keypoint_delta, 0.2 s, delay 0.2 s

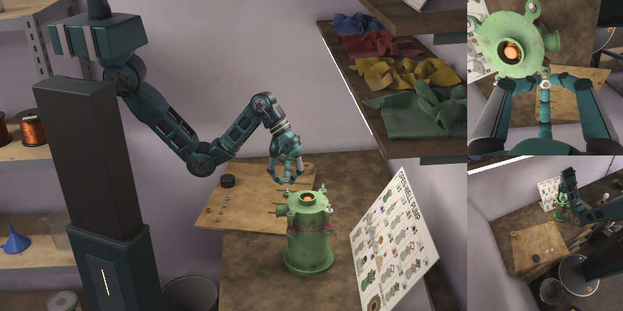R 96 773 1268, 0 100 0, -77 0 64, 16, tips 0 -15 152, 14 8 151, -15 9 152. Base. Camera 1041, -4 47 88, 100 8 0

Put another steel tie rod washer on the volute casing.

R499507499491500512514500493t500506497i490496495m510495495 B500500500
